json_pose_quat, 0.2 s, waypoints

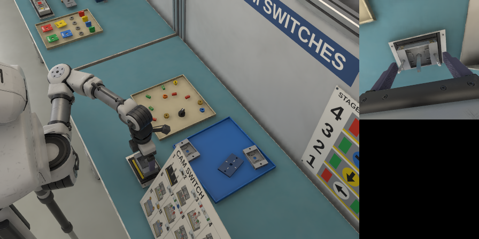R 524 52 76, 0 1 -100, 17 -99 -1, 99. Base. Camera 402 -658 1153, 22 60 -77, 94 -34 0
{"arm": {"position": [0.524, 0.052, 0.076], "rotation": [0.003, -0.996, -0.085, 0.000], "gripper": 0.099}, "base": [0.000, 0.000, 0.000]}

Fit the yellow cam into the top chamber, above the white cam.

{"arm": {"position": [0.530, 0.060, 0.122], "rotation": [0.001, -0.996, -0.093, 0.000]}}
